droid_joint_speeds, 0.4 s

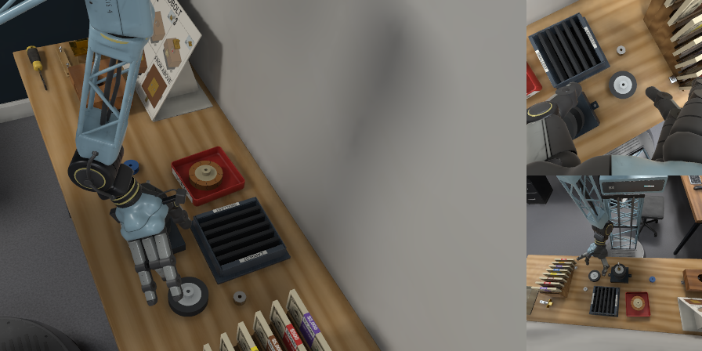R joints 19 53 6 140 16 -44 89, 536 -160 952, 44 -26 -86, -52 -86 0, 113, tips 0 -70 176, 30 125 157, 0 67 178, -30 123 159. Torso joints 744. Camera 297 -812 1944, 37 57 -74, 89 -45 9

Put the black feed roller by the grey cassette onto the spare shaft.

[0.24, 0.30, -0.07, -0.21, -0.49, -0.05, -0.12, 0.25, 0.000, 0.000, 0.000, 0.000, 0.000, 0.000, 0.000, 0.000, 0.000, 0.000, 0.000, 0.000, 0.000]
